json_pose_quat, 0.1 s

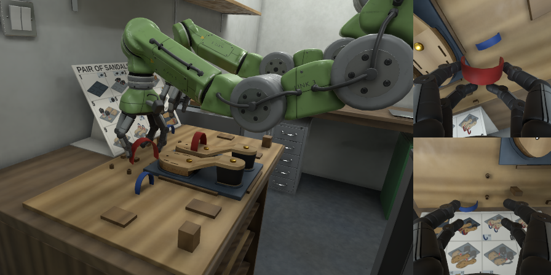R 633 -160 127, 13 1 -99, 0 100 1, 68, tips 18 -42 147, 18 42 147, -18 41 147, -18 -41 146. L 553 137 102, 1 1 -100, 47 88 1, 60, tips 19 38 147, 18 -38 147, -18 -15 143, -18 15 143. Base. Camera 155 671 365, 36 -87 -33, -91 -41 7
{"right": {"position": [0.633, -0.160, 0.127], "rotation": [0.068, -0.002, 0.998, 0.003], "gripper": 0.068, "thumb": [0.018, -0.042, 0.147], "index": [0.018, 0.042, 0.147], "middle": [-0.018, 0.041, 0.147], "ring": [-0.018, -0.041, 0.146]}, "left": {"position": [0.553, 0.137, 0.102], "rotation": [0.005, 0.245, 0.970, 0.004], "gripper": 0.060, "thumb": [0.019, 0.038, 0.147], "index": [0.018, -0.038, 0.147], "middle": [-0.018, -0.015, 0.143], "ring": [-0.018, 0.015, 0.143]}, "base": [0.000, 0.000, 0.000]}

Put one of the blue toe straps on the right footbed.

{"right": {"position": [0.673, -0.191, 0.102], "rotation": [0.098, -0.002, 0.995, 0.001], "gripper": 0.069, "thumb": [0.018, -0.042, 0.146], "ring": [-0.018, -0.042, 0.146]}, "left": {"position": [0.522, 0.081, 0.100], "rotation": [0.000, 0.101, 0.995, 0.003], "gripper": 0.045, "thumb": [0.019, 0.029, 0.146], "index": [0.018, -0.025, 0.145], "middle": [-0.018, -0.026, 0.145], "ring": [-0.018, 0.026, 0.145]}}
